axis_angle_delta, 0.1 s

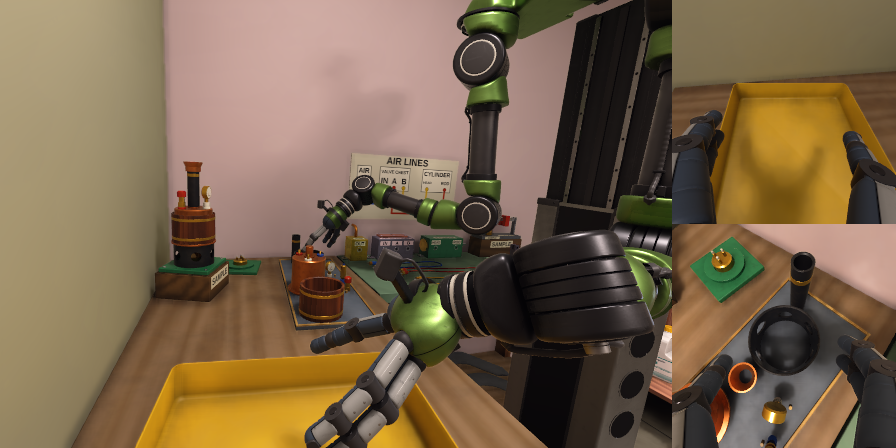R 424 -474 100, 38 -38 -84, -71 -71 0, 115, tips 0 -67 146, 12 66 147, -12 66 147. L 565 268 149, 81 -12 -58, -16 -99 -3, 126, tips 0 75 145, 12 -74 147, -12 -74 147. Base. Camera 640 551 361, -25 -95 -18, -97 25 6

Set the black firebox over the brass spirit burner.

right position: 1.2 -1.2 -2.5; rotation: -0.49 -0.87 0.06 0.2; gripper: 11.4; thumb: 0.0 0.2 0.0; index: 0.0 -0.2 0.0; middle: 0.0 -0.2 0.0
left position: 0.0 0.0 0.0
base: 0.0 0.0 0.0
